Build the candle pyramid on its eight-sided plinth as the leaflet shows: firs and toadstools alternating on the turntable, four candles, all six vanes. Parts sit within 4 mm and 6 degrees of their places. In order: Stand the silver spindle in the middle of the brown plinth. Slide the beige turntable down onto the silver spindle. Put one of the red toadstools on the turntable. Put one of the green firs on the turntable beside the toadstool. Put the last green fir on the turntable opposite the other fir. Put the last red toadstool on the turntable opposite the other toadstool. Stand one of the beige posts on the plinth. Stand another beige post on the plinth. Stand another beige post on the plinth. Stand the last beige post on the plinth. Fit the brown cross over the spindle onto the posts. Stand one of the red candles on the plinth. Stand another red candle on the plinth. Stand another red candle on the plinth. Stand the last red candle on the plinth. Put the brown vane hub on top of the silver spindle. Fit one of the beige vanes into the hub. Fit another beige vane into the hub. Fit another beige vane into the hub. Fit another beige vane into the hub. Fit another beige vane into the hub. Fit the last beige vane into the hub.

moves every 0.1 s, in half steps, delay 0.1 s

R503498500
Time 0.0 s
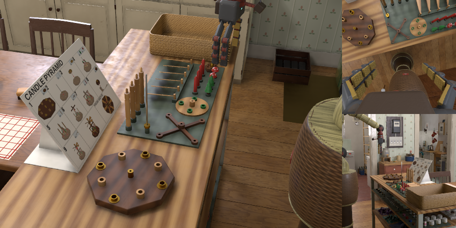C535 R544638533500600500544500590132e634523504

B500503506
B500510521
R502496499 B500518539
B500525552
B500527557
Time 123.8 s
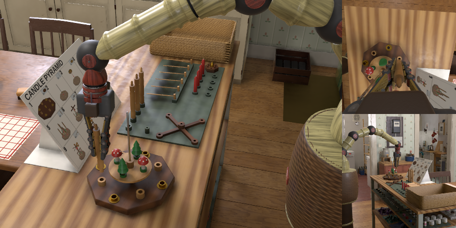C535 R450685474499599487401500513016e548573484

R504508502
hold
hold
hold
hold
hold
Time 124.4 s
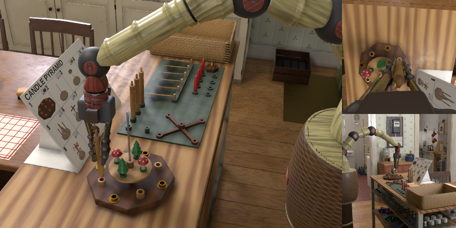C535 R450689474498599487401500514016e547574484

R502496503
R503496505
hold
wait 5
R502500499500498503500
R502502499
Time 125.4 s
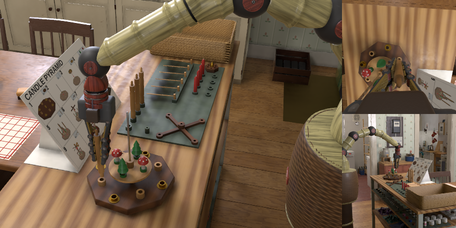C535 R450689475498599487401500514016e547574485

R503504498
R503506500
R503506500
R504504502
R504502502
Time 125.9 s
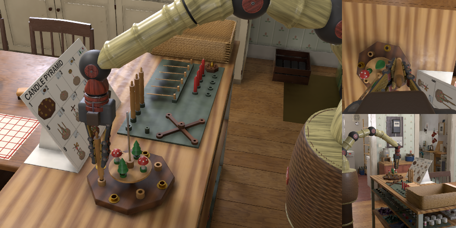C535 R450691474497599486401499513016e547575484

R504502502
R503504500
R503506500
R504504502
hold
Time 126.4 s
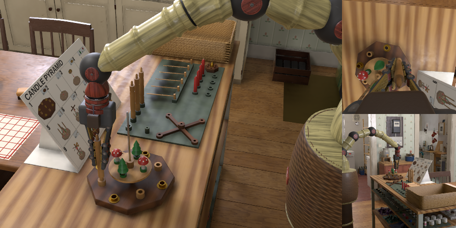C535 R450693474497599487401499513016e547576484

hold
R503496500
hold
R503502500
R504508502
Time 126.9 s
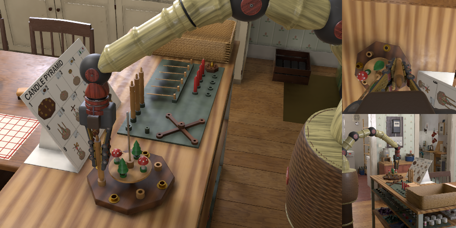C535 R450694474497599487401499513016e546576484

R504512502
R503510500500500500518
hold
hold
hold
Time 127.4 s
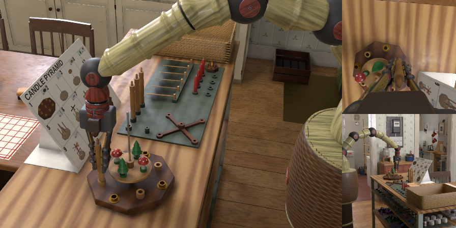C535 R450696474497599487401499513016e546577484

hold
hold
hold
hold
hold
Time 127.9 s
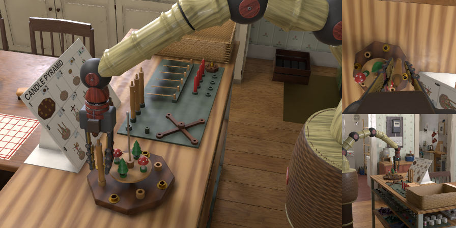C535 R450697474497599487401499513034e546578484

hold
hold
hold
hold
hold
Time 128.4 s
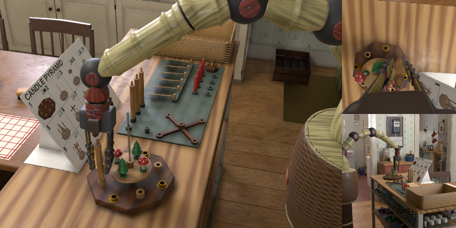C535 R450697474497599487401499513034e546578484

hold
hold
hold
hold
hold
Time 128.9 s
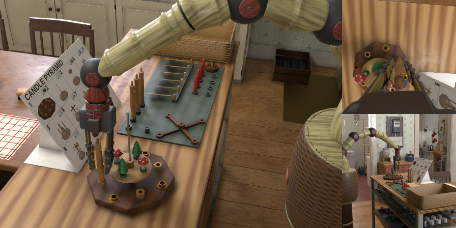C535 R450697474497599487401499513034e546578484

hold
R504486502
R504472502
R502448503
R504426502
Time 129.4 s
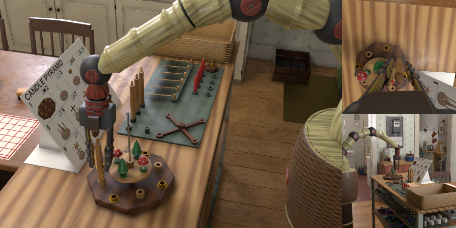C535 R450693474497599487401499513034e546576484

R503402500
R503392500
R501398509500502500500
R505416521
R511436549
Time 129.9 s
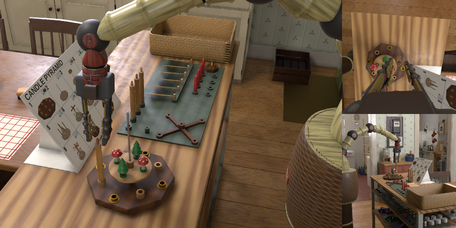C535 R450671475496599487401498513034e552566485

R519452578499502498500
R526468605499504498500
R529480622500506500500
R529490627500506500500
R529498627500506500500
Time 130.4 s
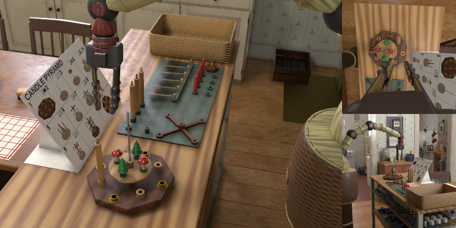C535 R455660500496599486401499517034e558560495

R531502625500506500500
R529500627502506499500
R529500627502504499500
R528502625502504499500
R530508624500506500500
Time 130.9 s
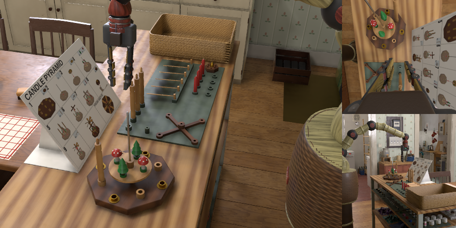C535 R461660531496599486402499521034e560560510

R529514619500506500500
R525528600502504499500
R518536576503504500500
R511540543
R507532520
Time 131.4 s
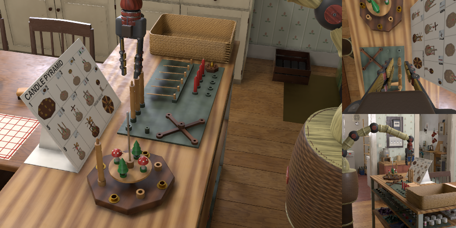C535 R467668561496599486403500526034e560567524

R503518505
R502508499
hold
hold
hold
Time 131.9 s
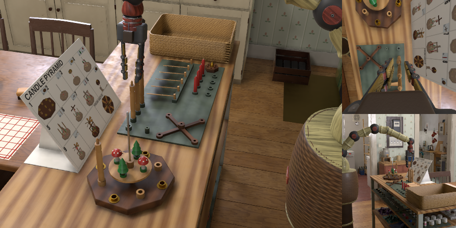C535 R467672563496599487403499526034e560569526

hold
hold
R503496493
hold
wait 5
R502504499
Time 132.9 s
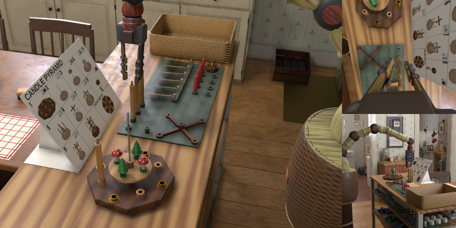C535 R467672562496599487403499526034e560569526

R502516499
R503536498
R503552498
R503568498
R502574499500502500500
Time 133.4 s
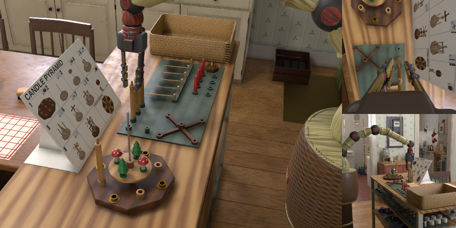C535 R467682562496599487403500526034e558572527

R502572499
R503564498500500500500
R503546498
R503530498
R503514498
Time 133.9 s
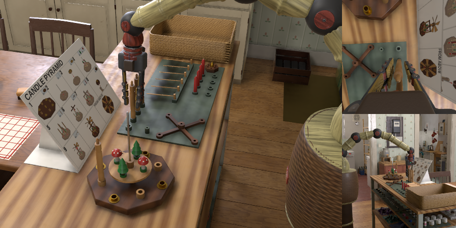C535 R467699562497599486403500526034e554582529

R503506498
R502500499
hold
R502496499500500500466
hold
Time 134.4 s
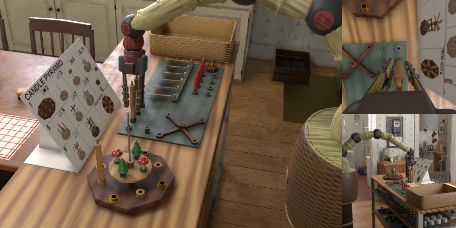C535 R467701562496599487404500526034e553583529

hold
hold
hold
hold
hold
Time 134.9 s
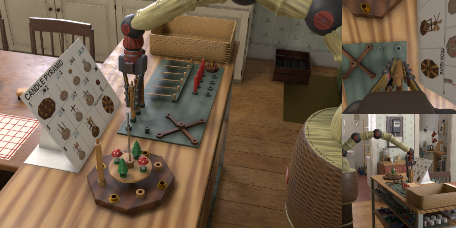C535 R467701562496599486404500526017e553583529

hold
hold
hold
hold
hold
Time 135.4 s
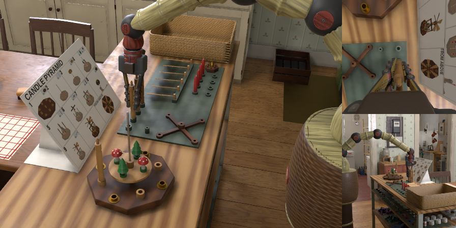C535 R467701562496599486404500526016e553583529

R503486498
R502474496
R503454493
R501438484
R498430460500498500500
R495436432500496500500
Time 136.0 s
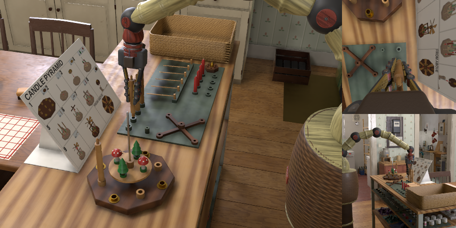C535 R467695561496599487404500526016e555578527

R493450401500494500500
R489460382500492500500
R488472373499492498500
R489480375499492498500
R492490375497492500500
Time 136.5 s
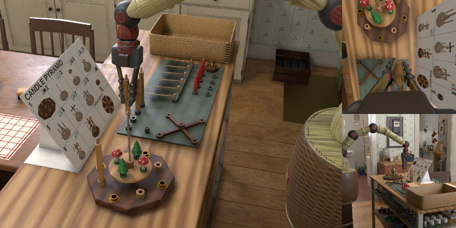C535 R465681535497599487402499521016e558567513

R492498383498492501500
R495512400498492501500
R496524422
R499532454497498500500
R500530480
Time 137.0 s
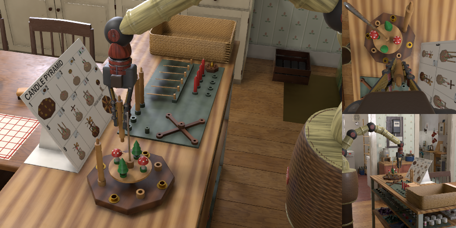C535 R463683506498599487401500514016e556565499

R502520496498498501500
R503508500
hold
hold
hold
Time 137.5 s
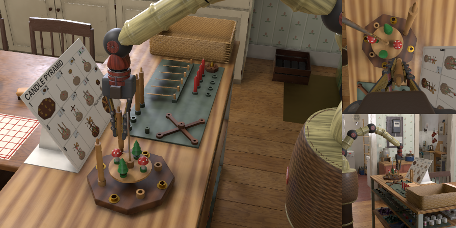C535 R462689503498599486401500513016e555567498

hold
hold
hold
R503496505
R505496507
hold
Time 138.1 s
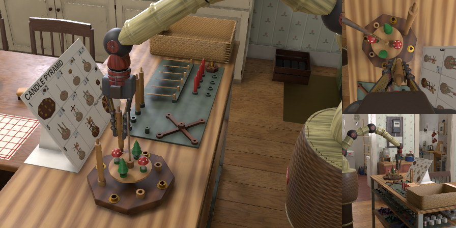C535 R462688503498599486401500513016e555567499

hold
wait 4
R503500500
R503506500
R503510500
R501510502
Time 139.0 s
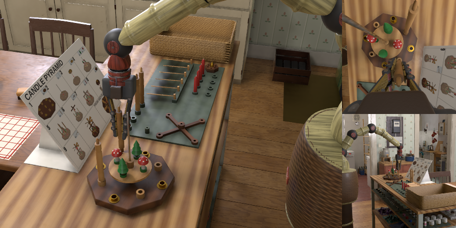C535 R462689504498599486401500513016e554568499

R501508502
R503506500
R503506500
R503506500
hold
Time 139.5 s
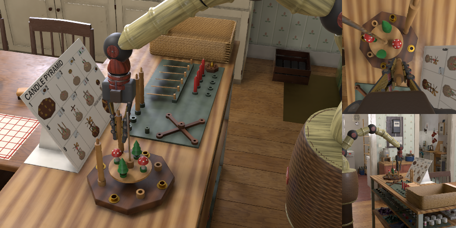C535 R462692504498599486401500513016e553569499

hold
hold
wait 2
R504496499498500501500
hold
hold
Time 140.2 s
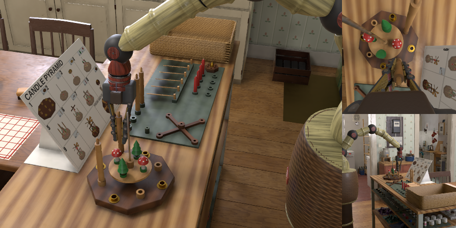C535 R462693504497599486401499513016e553569499

hold
R503502500
R503508500
R503512500
R503512500500500500518
hold
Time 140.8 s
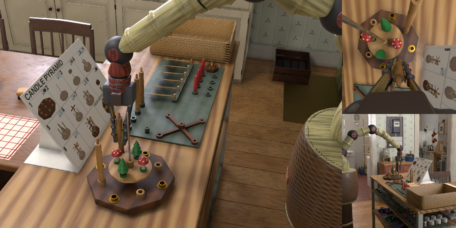C535 R462695504497599486401499513016e553570499

hold
hold
hold
hold
hold
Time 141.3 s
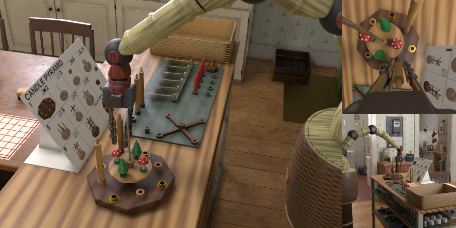C535 R462696503497599486401499513030e552571499

hold
hold
hold
hold
hold
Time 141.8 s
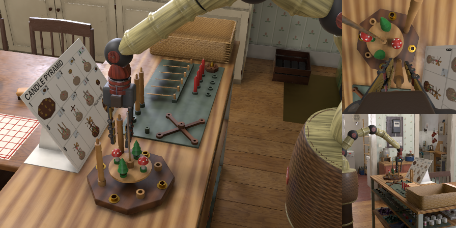C535 R462696503497599486401499513034e552571499

hold
hold
hold
R503486500
R503474500
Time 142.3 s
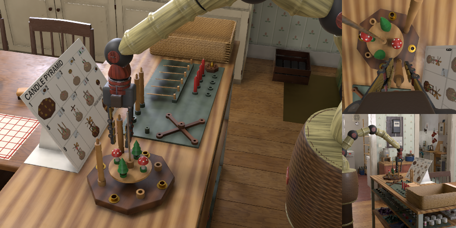C535 R462696503498599486401499513034e552571499

R503450500
R504430502
R501406502
R502394503
R503400508
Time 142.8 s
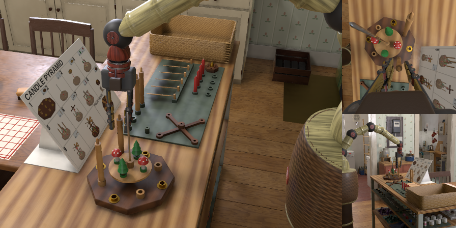C535 R462679503497599486401499513034e557564498

R504416516499502498500
R508434541499508498500
R511450571500512500500
R515468600500516500500
R518480618500518500500
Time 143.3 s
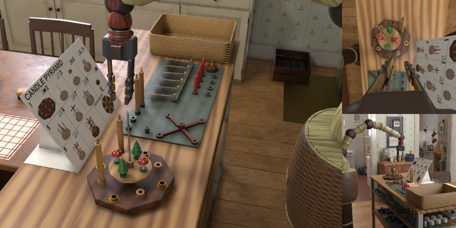C535 R463661514496599487402499520034e563556501

R520492624499520498500
R520498624500520500500
R520502624500520500500
R520502624502520499500
R520510621502520499500
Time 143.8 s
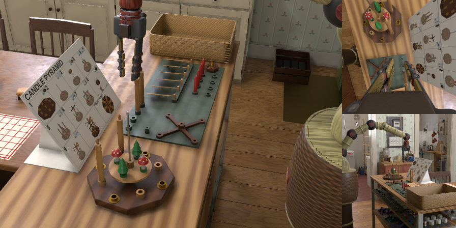C535 R468660548495599486407500537034e564559516

R518518615503518500500
R514530596503514500500
R511538571503512500500
R508538539
R506530515501504502500
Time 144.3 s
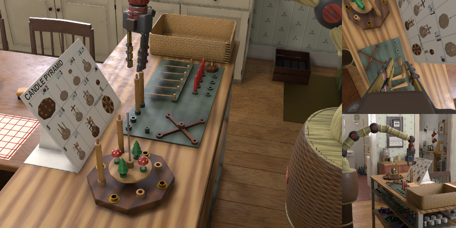C535 R470667573493599487413500549034e563568530

R503518500
R503510498
hold
hold
hold
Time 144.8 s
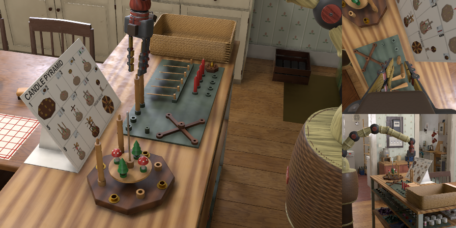C535 R471672575492599488414500551034e562570532

hold
hold
R501496494
R501496492
hold
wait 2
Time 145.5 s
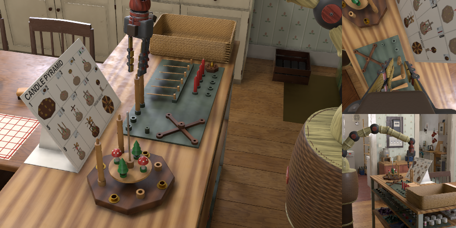C535 R471672574492599488414500551034e562570531

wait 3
R502504499
R502516499
R502536499
R502552499502498499500
R503566498
R502574496
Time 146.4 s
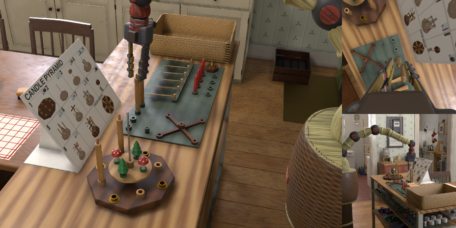C535 R471680575493599488414500550034e560573532

R505574497
R503562498
R502546499
R502530496
R502516496
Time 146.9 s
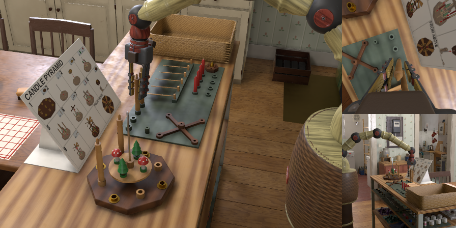C535 R471698575493599488413500550034e557582534

R502506496
hold
hold
R502496499500500500466
hold
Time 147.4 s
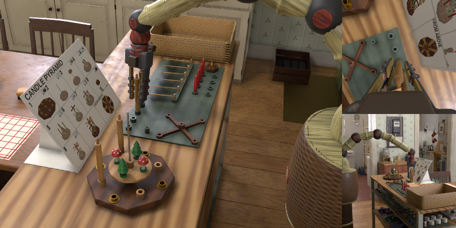C535 R471701575493599488413500550034e556583535

hold
hold
hold
hold
hold
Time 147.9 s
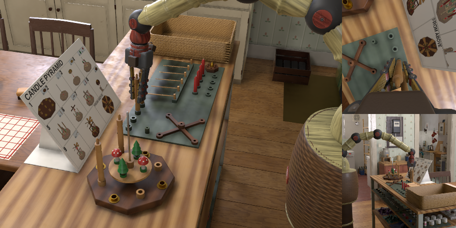C535 R471701575493599488413500550024e556584535

hold
hold
hold
hold
hold
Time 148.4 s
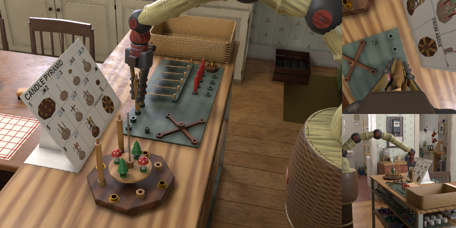C535 R471701575493599488413500550016e556584535

R503486498
R503472498
R502452496
R504438492
R506422478500502500500
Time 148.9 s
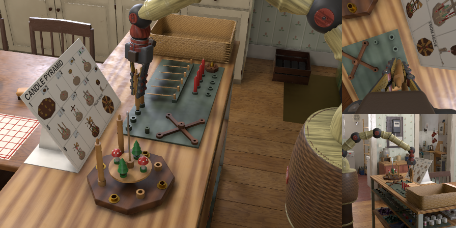C535 R471695575493599488414500550016e557581534

R511412460500504500500
R518418433500506500500
R526434410500510500500
R531456392499510498500
R532470383499510498500
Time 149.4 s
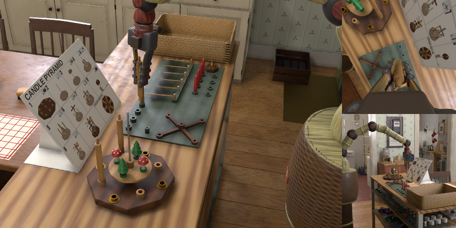C535 R475676559491599490417499555016e565563524

R533484381499512498500
R534488380499512498500
R534490380499512498500
R533488381497512500500
R531488382497512500500
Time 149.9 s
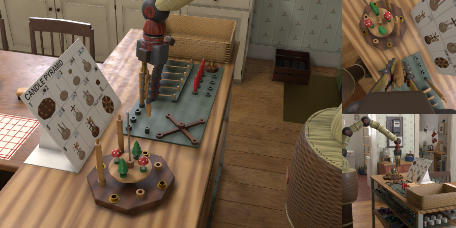C535 R484672527491599491423499564016e575550507

R525490381500512500500
R520490380500512500500
R514490379497512500500
R504488382497512500500
R494490381497510500500
